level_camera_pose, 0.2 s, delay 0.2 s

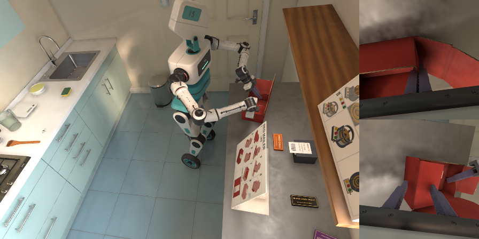R 310 1196 1074, 24 84 48, 35 -54 77, 64. L 403 1245 1266, 53 81 -25, 42 0 91, 2. Base. Camera 1279, -12 73 67, 99 17 0
R578799519524584548535446577064 L601811566553581475542500591002 B500500500

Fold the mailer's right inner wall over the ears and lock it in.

R584808519538592488541495591046 L601812566553581476542500591000
